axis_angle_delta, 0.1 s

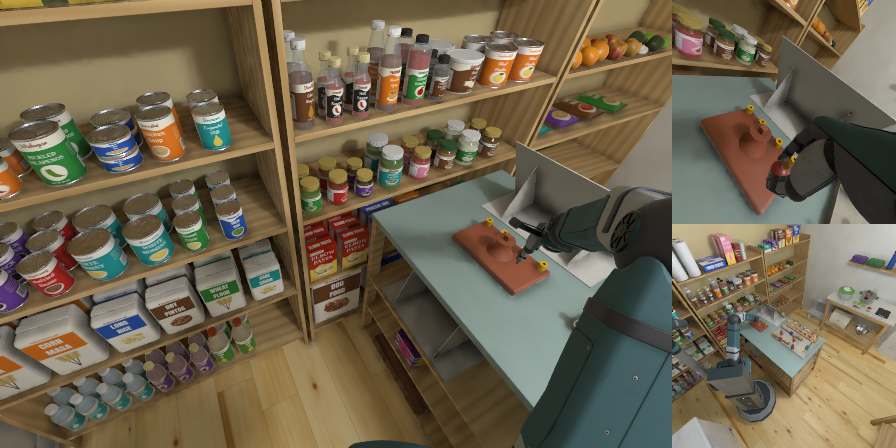R 653 -165 156, 9 15 -98, 86 -51 1, 12, tips 14 28 124, 15 65 125, 6 45 64. Base. Head 13 44. Camera 19 192 782, 70 17 -70, 23 -97 0

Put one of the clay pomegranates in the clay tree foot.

position: 3.4 -0.3 0.6; rotation: -0.10 0.44 0.89 1.1; gripper: 0.0; thumb: 0.2 0.8 -0.2; index: 0.1 -0.7 -0.2; middle: 0.0 0.0 0.0
base: 0.0 0.0 0.0
